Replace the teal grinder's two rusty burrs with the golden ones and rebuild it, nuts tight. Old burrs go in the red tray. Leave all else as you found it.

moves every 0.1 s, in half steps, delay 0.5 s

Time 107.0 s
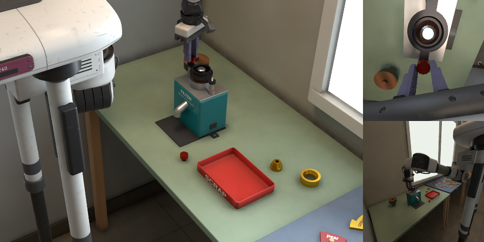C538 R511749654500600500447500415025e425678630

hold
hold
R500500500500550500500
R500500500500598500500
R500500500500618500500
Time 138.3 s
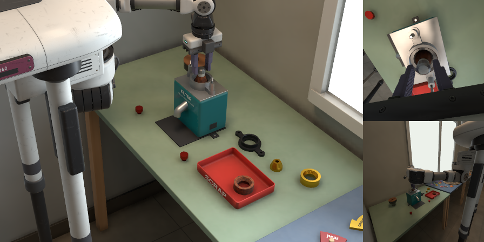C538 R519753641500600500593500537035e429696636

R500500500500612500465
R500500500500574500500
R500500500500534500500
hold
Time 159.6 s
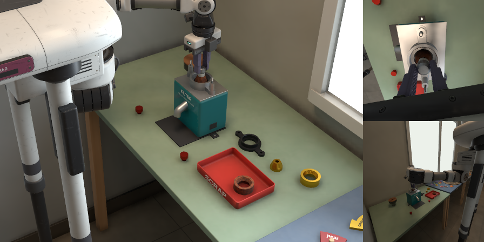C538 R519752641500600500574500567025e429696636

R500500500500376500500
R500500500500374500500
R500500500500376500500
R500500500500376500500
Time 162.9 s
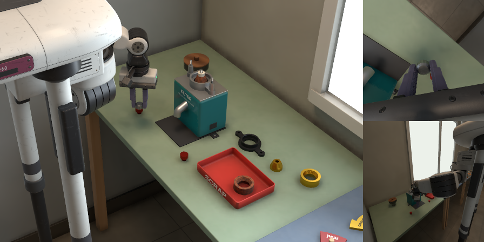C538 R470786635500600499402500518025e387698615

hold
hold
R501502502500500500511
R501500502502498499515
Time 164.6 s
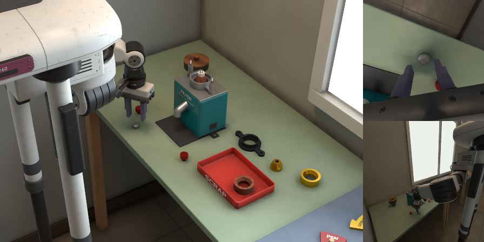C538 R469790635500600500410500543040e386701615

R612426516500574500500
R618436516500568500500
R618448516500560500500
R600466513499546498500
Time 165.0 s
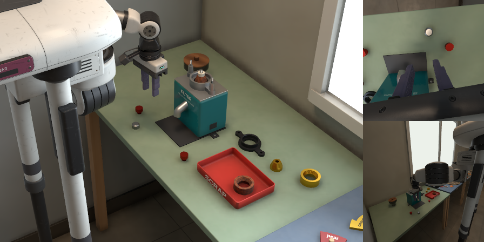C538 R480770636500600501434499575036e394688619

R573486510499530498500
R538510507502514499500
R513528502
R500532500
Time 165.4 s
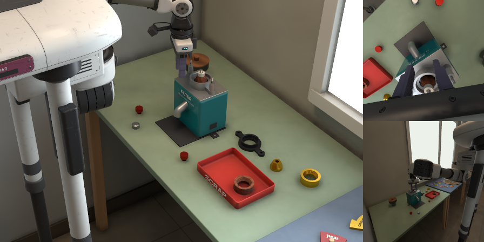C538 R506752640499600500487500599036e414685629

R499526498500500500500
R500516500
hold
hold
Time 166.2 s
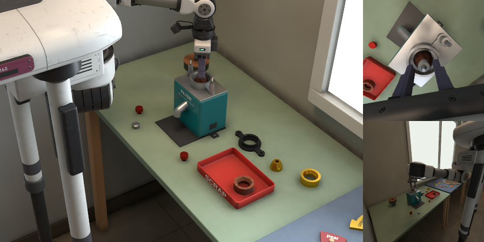C538 R519755641500600500506500600036e430688634

hold
R500500500
R500498500
R500486500
R500472500
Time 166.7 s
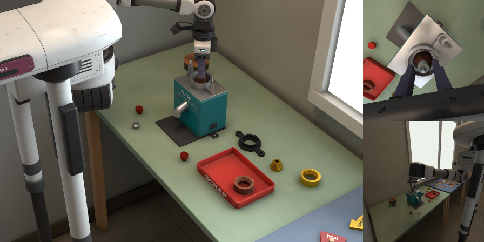C538 R519756642500600500506500600033e429688635

R500462500
R497460497
R491466487500506500500
R481480472500516500500
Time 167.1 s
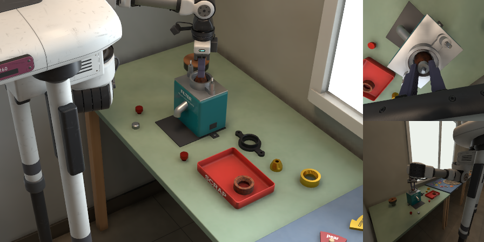C538 R519756642500600500506500600021e429688635

R464510449500532500500
R448540431500546500500
R440568420500558500500
R440582417498568501500
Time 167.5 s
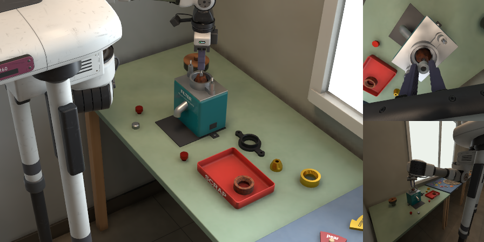C538 R519748641500600500506500600021e429685634

R443590420498574501500
R445596423498576501500
R448602429499574498500
R454608436499572498500
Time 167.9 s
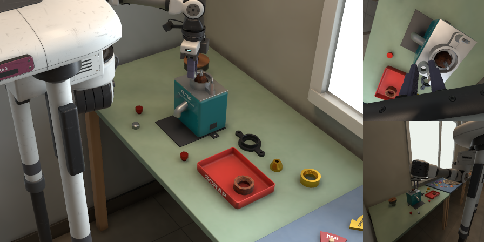C538 R510752630500600501532499595021e421685632

R462612448500564500500e492560499
R473610460500552500500
R485590476500534500500
R492566491500516500500
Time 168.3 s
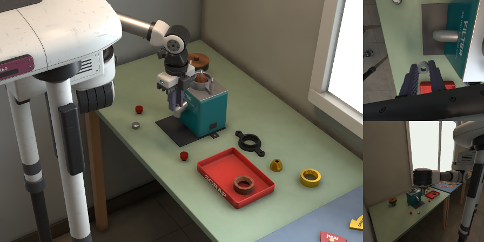C538 R498772613500600500576500565021e412694630

R499540498
R500524500
hold
R500504500
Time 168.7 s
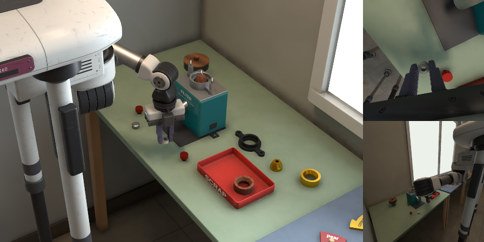C538 R491795603500600500596500528021e409706630

hold
hold
R500502500500500500511
R500500500500500500515
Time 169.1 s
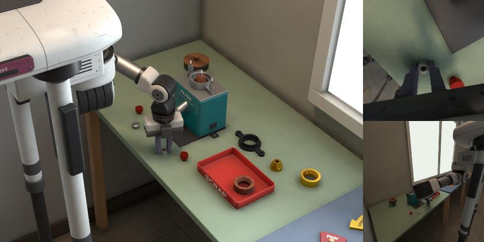C538 R491802603500600500597500524021e411711631

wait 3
R500496500
R500484500
R500466503500500500540
R501432504500496500540e490462498
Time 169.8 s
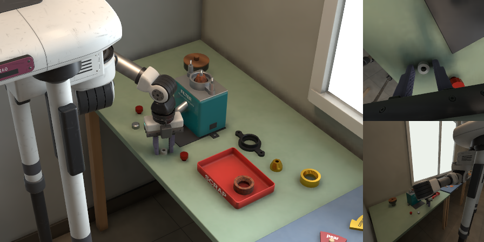C538 R491803603500600500597500524036e411711631

R505402509500492500540
R512386516500488500540
R518382527500486500531e496438490
R527384537500484500500e503442492
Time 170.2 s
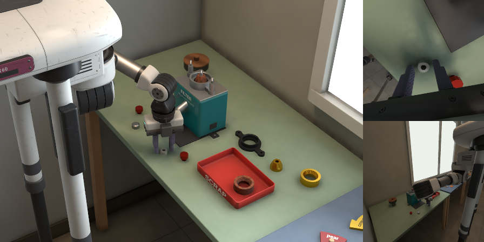C538 R491801603500600500597500524036e411711631

R534388548498482501500e510450496
R543396561498482501500
R551406570500482500500
R560420580500482500500
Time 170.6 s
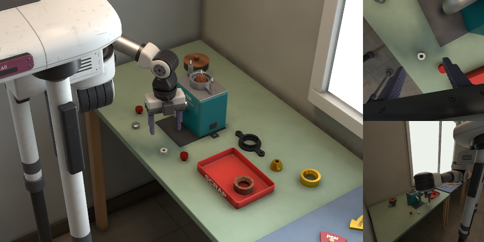C538 R492780605500600500596500530079e408699629

R564436588500484500500
R566458591500486500500
R564480588501488502500
R548508567503490500500
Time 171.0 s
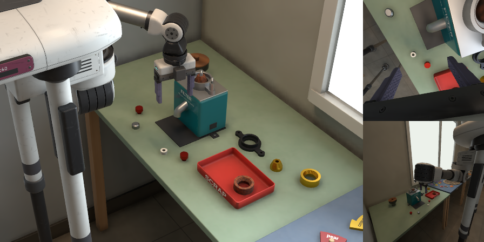C538 R500757616500600500591500541088e410689628

R531532542502494499500
R514556519
R504570507
R500570500
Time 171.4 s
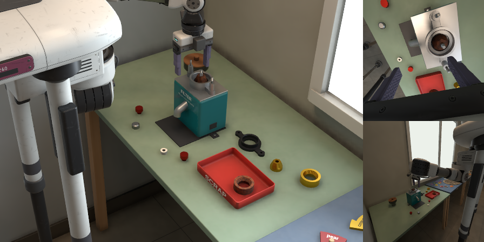C538 R513745634500600499586501551088e421683631

R500560500
R500534500
R500512500
hold
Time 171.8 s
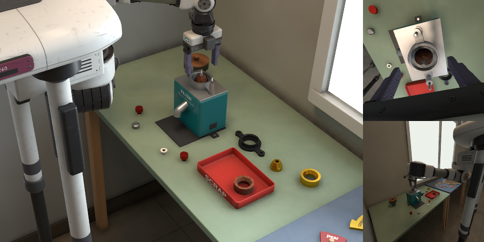C538 R519753642500600499584501554088e429687634

hold
R500504500500500500475
R500506500501500502460
R500506500501500502460
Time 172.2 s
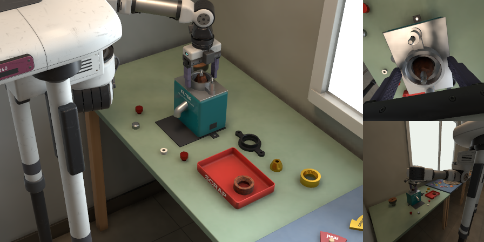C538 R519763642500600499584500554088e430693635

R500502500500500500460
R500500500500500500460
R500500500500500500460
R500500500500500500490
R500496500500500500490
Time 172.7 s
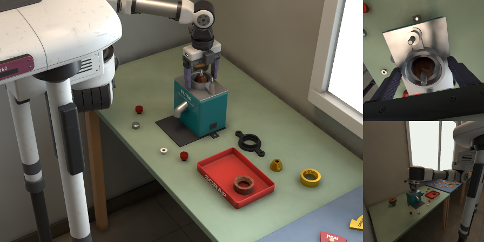C538 R519764641500600500584500554088e430693636

R500480500500500500490
R500460500
R500446500
R500440500
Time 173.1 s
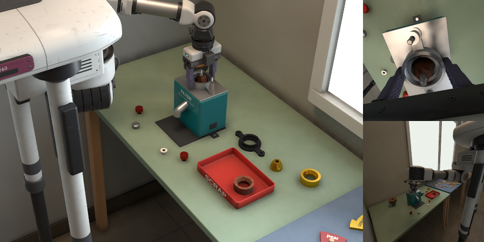C538 R519764641500600500584500554072e430693636

R500442500
R503448500
R524466503
R549486507
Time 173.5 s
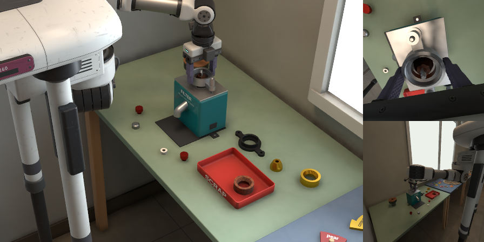C538 R519759641500600500584500554072e430691635

R581510511
R604530515
R610550516
R605568517
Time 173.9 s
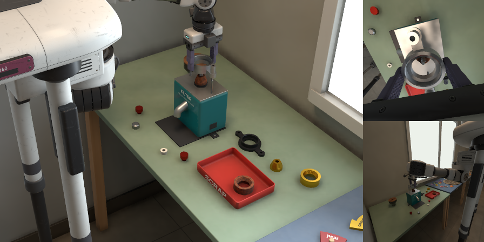C538 R519749641500600500584500554072e429685634

R591586513502502499500
R579602511
R560614508
R545620506
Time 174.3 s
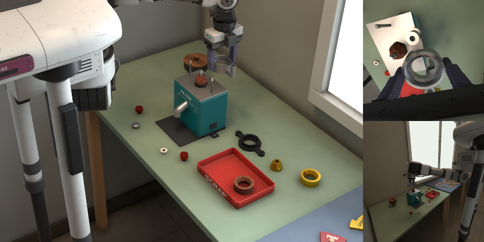C538 R538751644499600499584501554072e445687636

R528620505
R515612502
R507590502
R501566502
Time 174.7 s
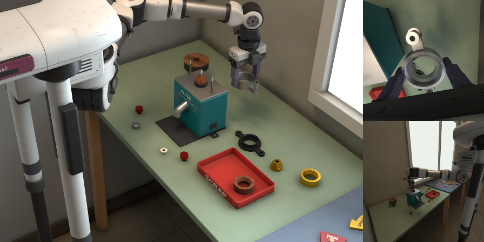C538 R556769647499600500584501554072e465698636

R498540501
R499522498
R500508500
hold
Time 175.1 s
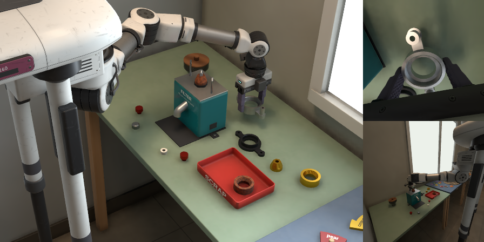C538 R562793647500600500584501554072e475711634

hold
R500502500500502500512
R500500500500502500516
hold
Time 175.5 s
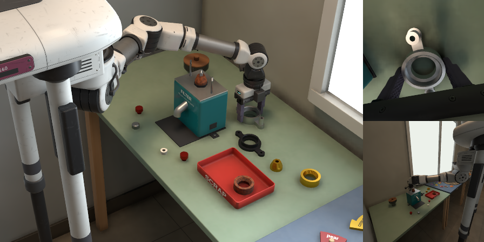C538 R562801648500600500584500554072e476717633

hold
hold
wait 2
R500498500
R500486500
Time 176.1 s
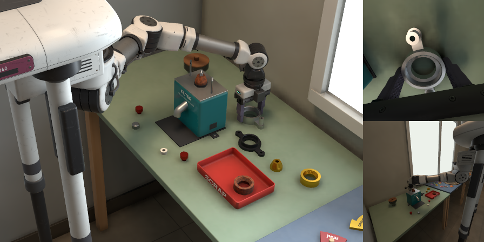C538 R562801648500600500585500553072e476717633

R500470500
R498454501
R500442500500500500466
R497418500
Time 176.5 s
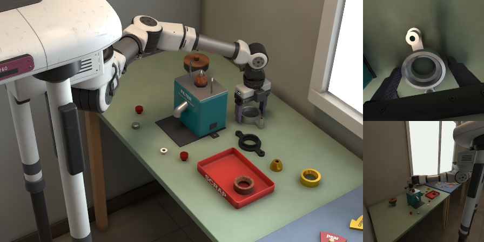C538 R562801648500600500585500553088e476717633

R492396499
R479380497500498500500
R466378495
R448384492
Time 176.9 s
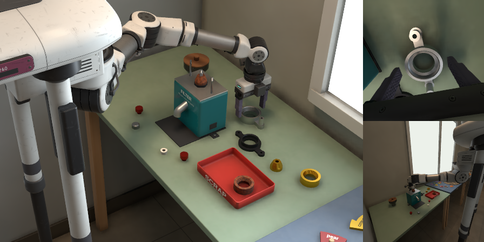C538 R562794648500600500585500553088e475714633

R433394490
R412410487
R397426486
R386452486498498501500
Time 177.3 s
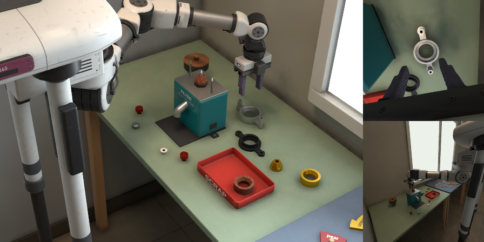C538 R559772647500600501585500553054e471703635

R385476484
R405502485
R435522490
R469546495
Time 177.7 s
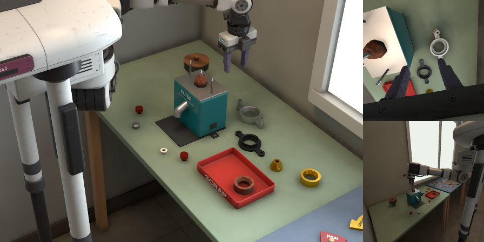C538 R543751645500600501585499553054e456689636

R490560498e491540508
R499562498e499538508
R500554500
R500532500
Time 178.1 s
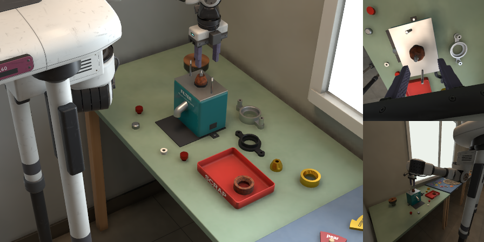C538 R523747642500600501584500554054e433684634

R500512500
hold
R500500500
R500500500500500500475
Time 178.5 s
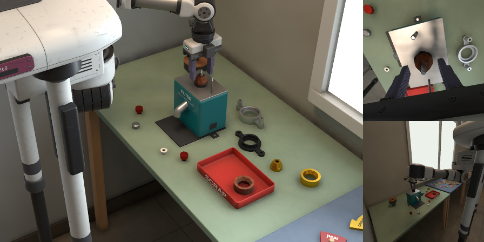C538 R519759641499600500584500554054e429690635

R500504500
R500506500500500500460
R500504500499500498460
R500502500500500500460
R500500500500500500464
R500498500
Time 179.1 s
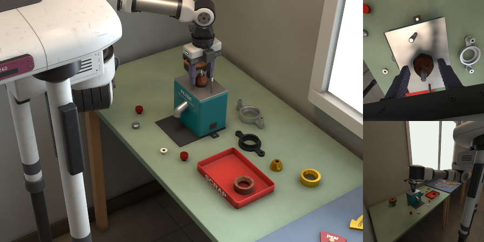C538 R519762641499600500584500554054e430692635

R500484500
R500466500
R500454500
R500450500
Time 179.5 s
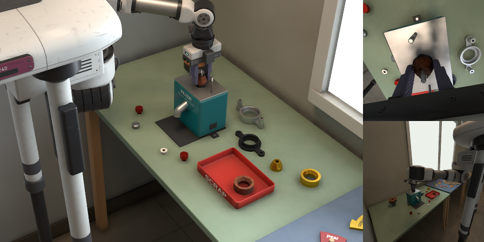C538 R519762641500600500584500554036e430692635

R501448502
R502448499
R505450482
R513456460
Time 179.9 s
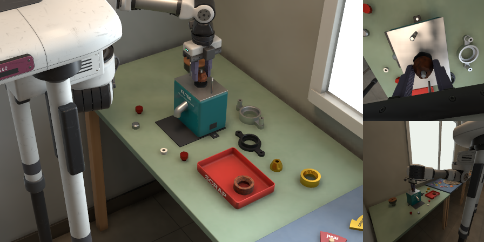C538 R519758641500600500584500554036e429691635

R523468424
R532482397
R536502380
R538520379
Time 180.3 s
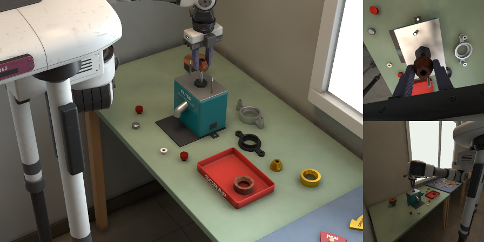C538 R520748641500600500584500554036e429686634

R536536380
R534548387
R532564394
R529578403
